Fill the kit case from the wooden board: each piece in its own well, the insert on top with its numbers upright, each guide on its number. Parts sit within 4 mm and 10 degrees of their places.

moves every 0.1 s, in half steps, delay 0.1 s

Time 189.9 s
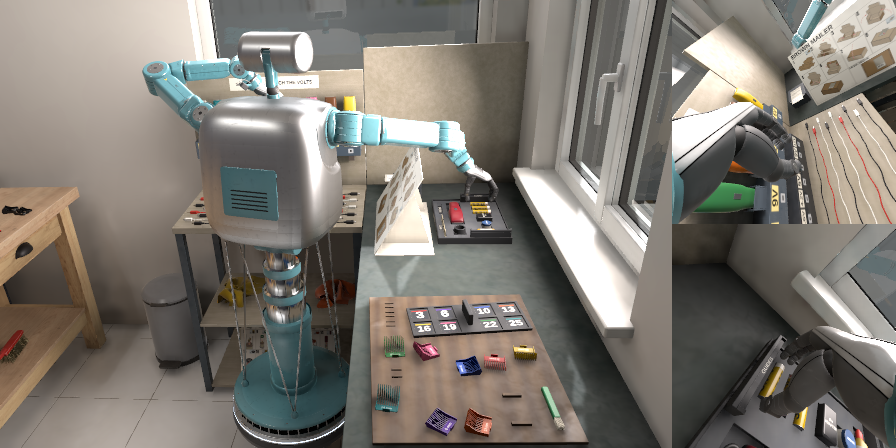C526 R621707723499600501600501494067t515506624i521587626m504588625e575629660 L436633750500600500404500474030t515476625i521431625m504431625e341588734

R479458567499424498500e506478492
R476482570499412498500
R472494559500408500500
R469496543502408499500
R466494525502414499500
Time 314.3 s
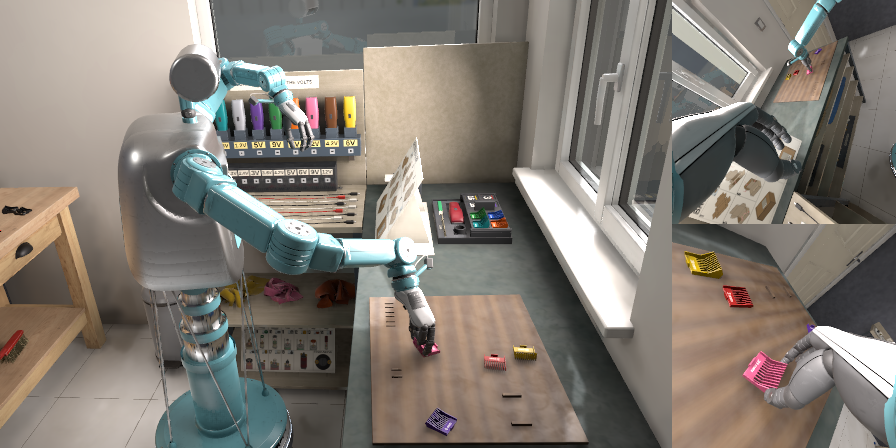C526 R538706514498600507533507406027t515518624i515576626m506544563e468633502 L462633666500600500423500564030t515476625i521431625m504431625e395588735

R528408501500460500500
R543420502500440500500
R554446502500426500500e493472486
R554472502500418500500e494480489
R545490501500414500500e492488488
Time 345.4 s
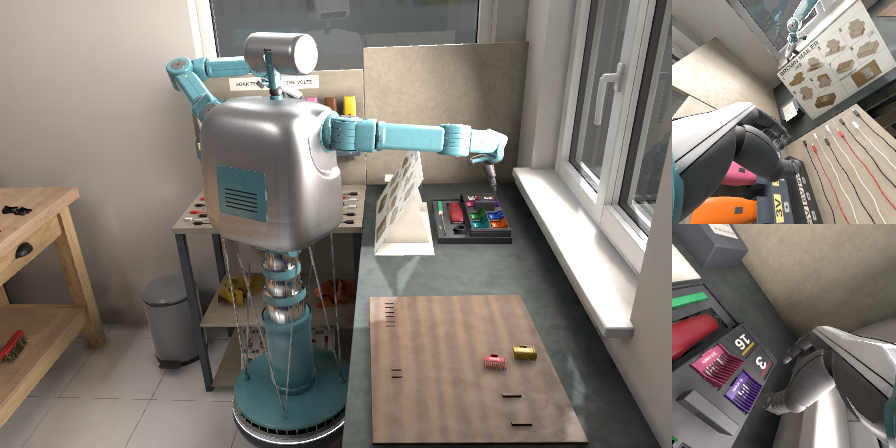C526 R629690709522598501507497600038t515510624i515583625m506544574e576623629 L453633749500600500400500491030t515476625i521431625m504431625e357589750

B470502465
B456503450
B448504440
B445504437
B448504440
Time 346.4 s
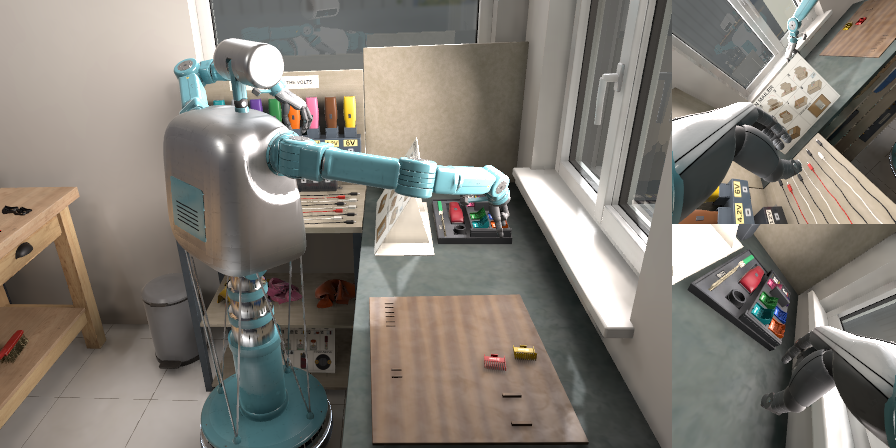C526 R613690620522598495537497593038t515510624i515583625m506544574e539623560 L458632711500600500402500522030t515476625i521431625m504431625e368589742

B472492463
B458489447
B450487438
B448487436
B451488440
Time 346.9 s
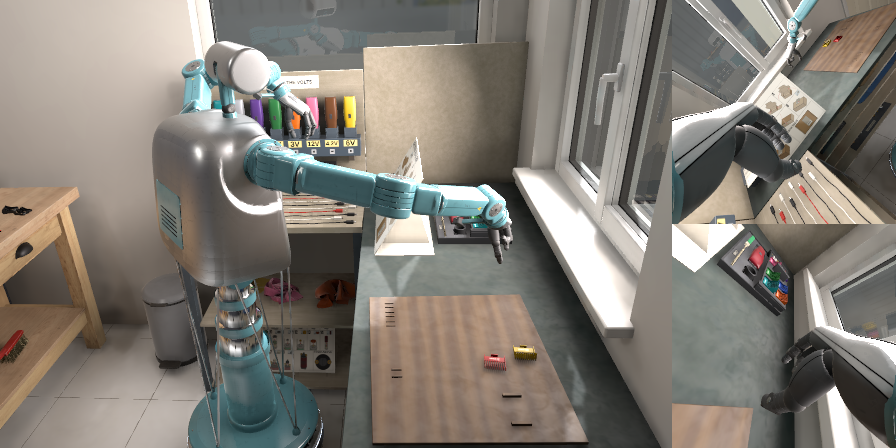C526 R599690569520598491553497585038t515510624i515583625m506544574e513623520 L462632686500600500408500538030t515476625i521431625m504431625e379589731

B459490450
B472493464
B487497482
hold
hold
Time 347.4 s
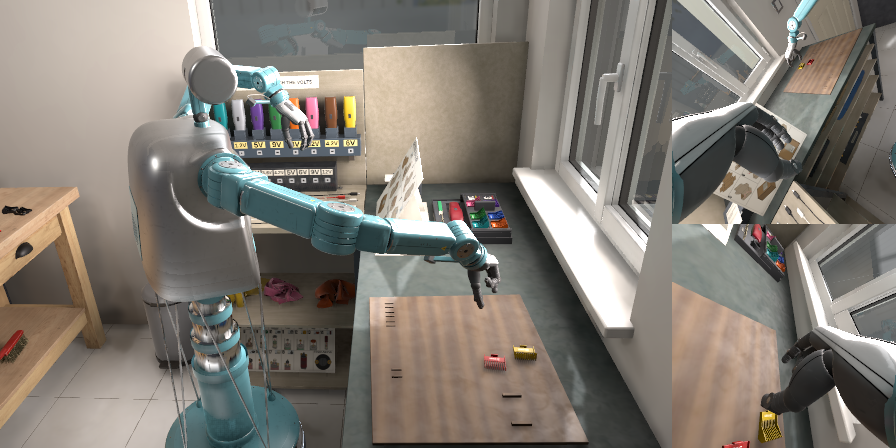C526 R580690531519598489564497577038t515510624i515583625m506544574e493623498 L461632666500600500414500551030t515476625i521431625m504431625e384589724

hold
hold
hold
hold
R506500492499516498500
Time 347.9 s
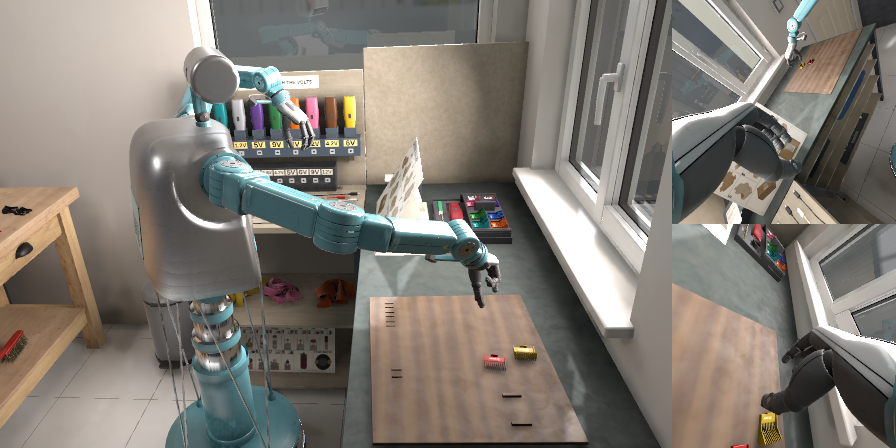C526 R581690533519598488564497577038t515510624i515583625m506544574e493623499 L462632667500600500414500550030t515476625i521431625m504431625e384589724

R511500477497536497500
R523500451495558498500
R534500428492572496500
R530500413492578496500
R514502404493580498500
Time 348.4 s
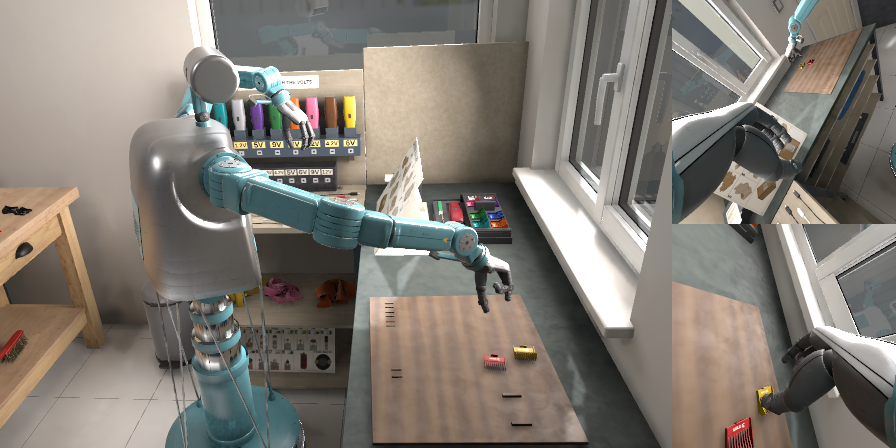C526 R586690520513596477591498542038t515510624i516583625m506544574e494620500 L462633667500600500414500550030t515476625i521431625m504431625e384589724

R483512411493576498500
R460528423495570498500
R458556443496552499500e497512497
R471576461498536501500
R486572484498518501500
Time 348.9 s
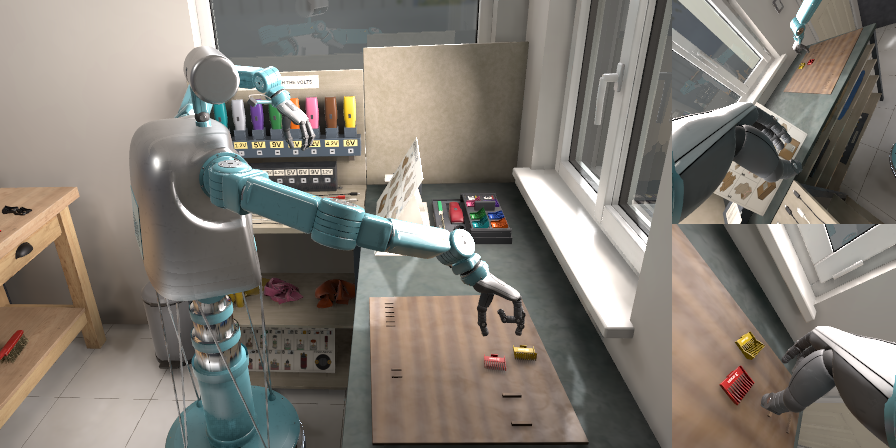C526 R580698501498595469599498486038t515510624i516583625m506544574e494623500 L462632667500600500414500550030t515476625i521431625m504431625e384589724

R494554494498508501500
R497528499
R500510500
hold
hold
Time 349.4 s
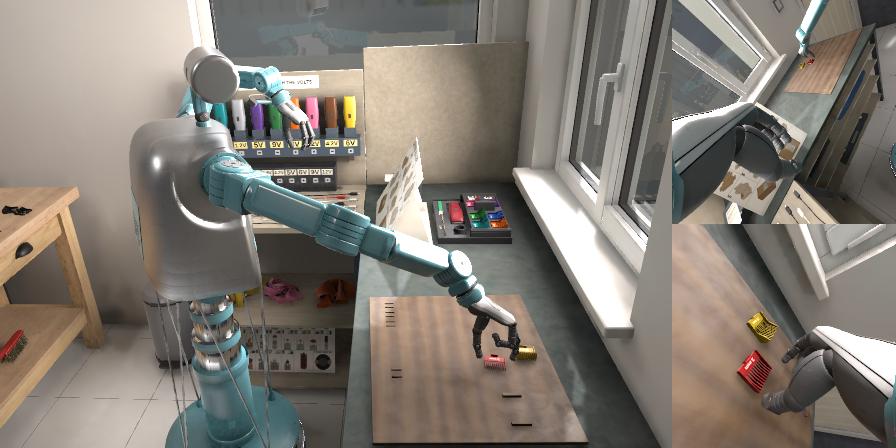C526 R579708499495595469598498480038t515510624i516583625m506544574e495627502 L462632667500600500414500550030t515476625i521431625m504431625e384589724

hold
hold
hold
R501500502
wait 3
R500514500
R500528500
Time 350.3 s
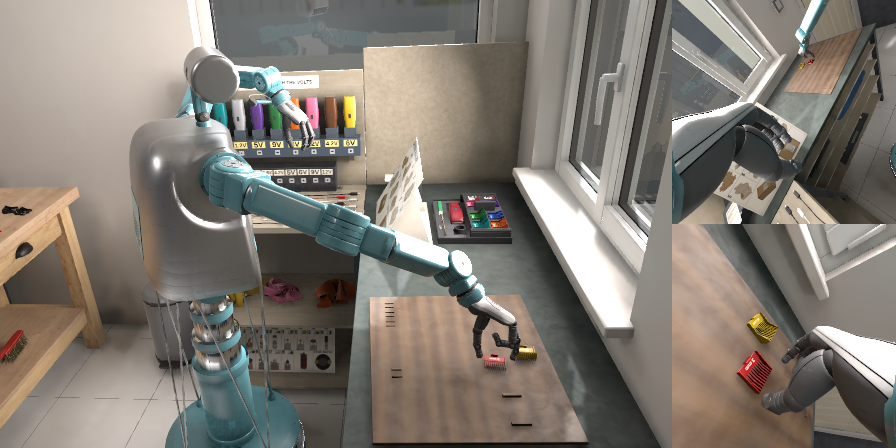C526 R579708499496595469598498480038t515510624i516583625m506544574e496627503 L462633667500600500414500550030t515476625i521431625m504431625e384589724

R501534502
R501530502
R500518500
hold
hold
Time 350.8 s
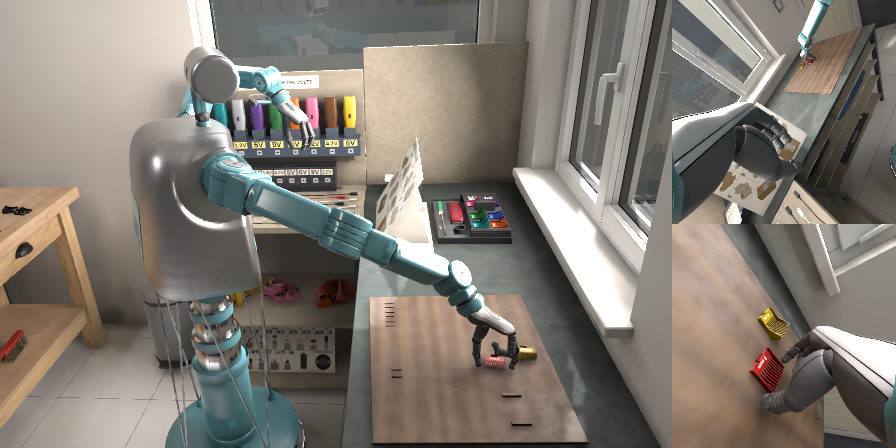C526 R579715499495595469598498480038t515510624i516583625m506544574e496631506 L462633667500600500414500550030t515476625i521431625m504431625e384589724

R500500500t500503500i500497500
Rt500505500i500495500
Rt500505500i500495500
Rt500504500i500495500
Rt500504500i500495500
Ri500496500
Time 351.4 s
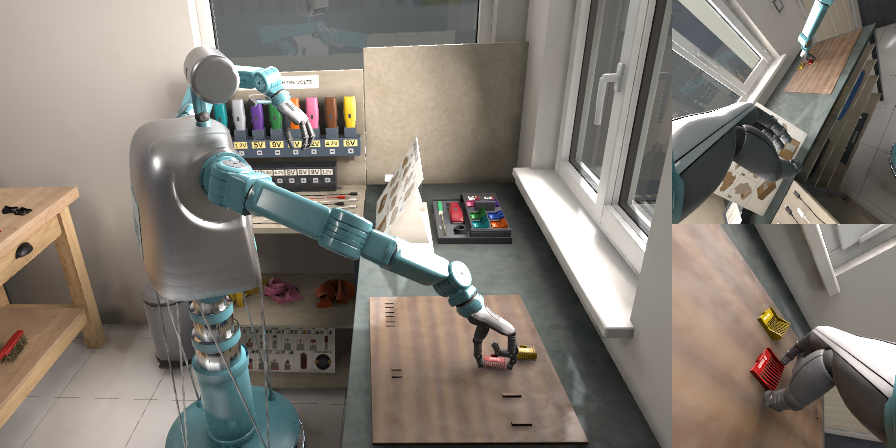C526 R579715499495595469598498480030t515515624i516577625m506544574e496631506 L462633667500600500414500550030t515476625i521431625m504431625e384589724

Rt500499500i499500500
Rt500504500i500497500m500500499
Rt501508499i501493499m500500497
hold
Rt501509499i501491499m500500497
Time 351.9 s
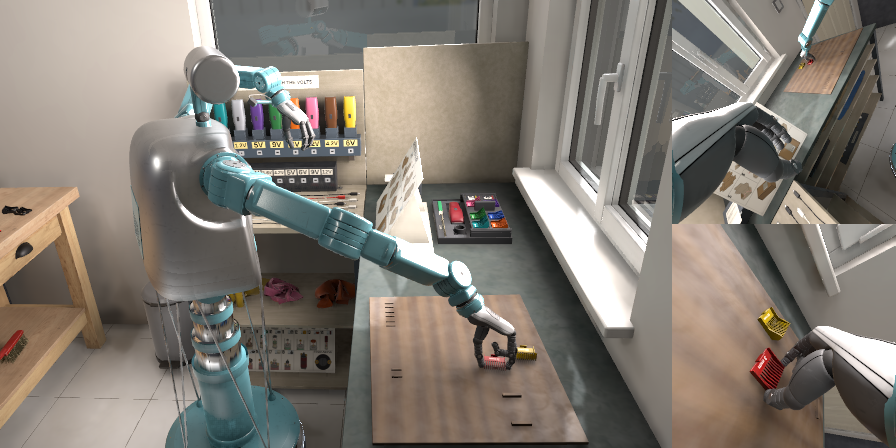C526 R579715499495595469598498480027t515517624i515575625m506544572e496631506 L462633667500600500414500550030t515476625i521431625m504431625e384589724

Rt500508499m500500497
Rm500500497
Rm500500497
hold
Rm500500497
hold
Rm500500497
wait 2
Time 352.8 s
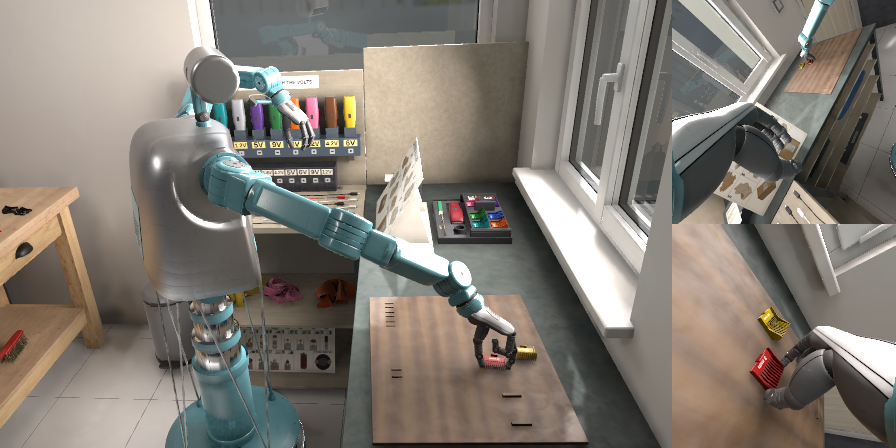C526 R579715499496595469598498480027t515517624i516574625m507544565e496631506 L462633667500600500414500550030t515476625i521431625m504431625e384589724

R500476500m500501498
R501450502
R506418504502496499500
R513402508502490499500e487450471
R531402521500476500500
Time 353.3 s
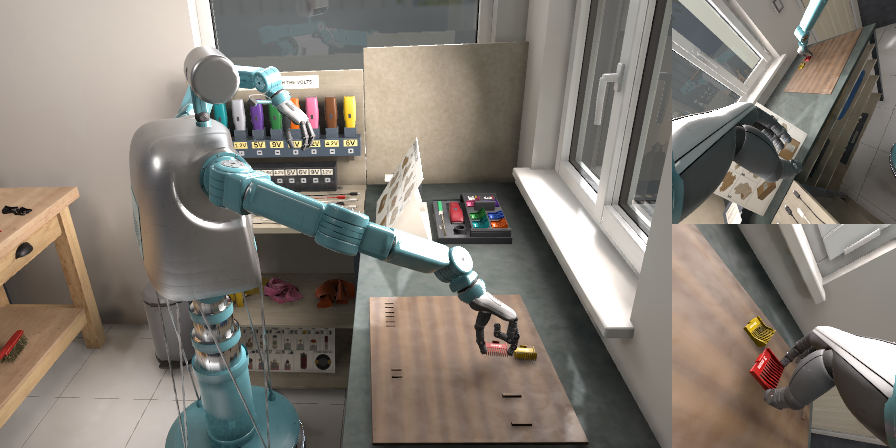C526 R580700500497595470599498483028t515517624i516574625m507545562e494623500 L462633667500600500414500550030t515476625i521431625m504431625e384589724

R548418538498460501500
R556450561500442500500
R549478576500426500500
R515496588500418500500
R480500592499418498500
